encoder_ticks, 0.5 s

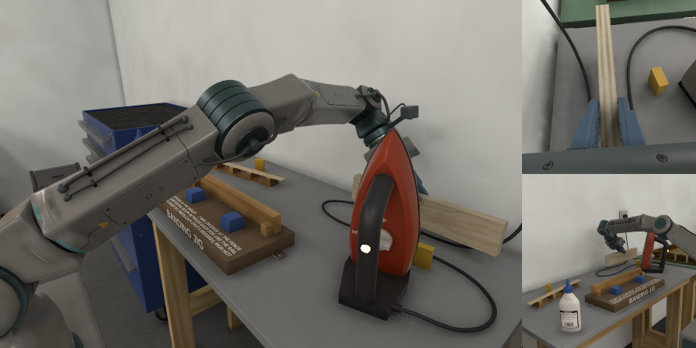R joints 16 59 35 45 -72 90 -79, 753 -191 100, 0 -69 -73, -100 0 1, 18. Torso joints 399. Base. Camera 159 -467 364, 56 76 -34, 80 -60 -2
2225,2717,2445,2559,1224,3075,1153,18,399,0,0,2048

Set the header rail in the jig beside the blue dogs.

2170,2624,2466,2690,1267,3143,1263,0,399,0,0,2048
